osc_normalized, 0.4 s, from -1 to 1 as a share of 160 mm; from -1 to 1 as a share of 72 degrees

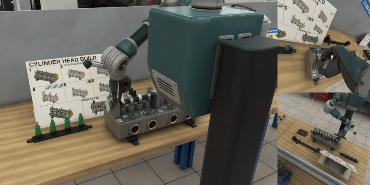R 444 50 175, 0 1 -100, 82 -58 0, 30, tips 15 25 124, 23 70 125, 6 69 125, -10 40 66, -21 39 60. Base. Camera -426 442 640, 79 -45 -42, -48 -88 3

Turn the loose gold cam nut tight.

[0.009, -0.005, 0.005, 0.000, -0.010, 0.639, 0.38, 0.000, 0.000, 0.000, 0.000, 0.000, 0.000, 0.000, 0.000, 0.000, 0.000, 0.000, 0.000, 0.000, 0.000, 0.000, 0.000, 0.000, 0.000]
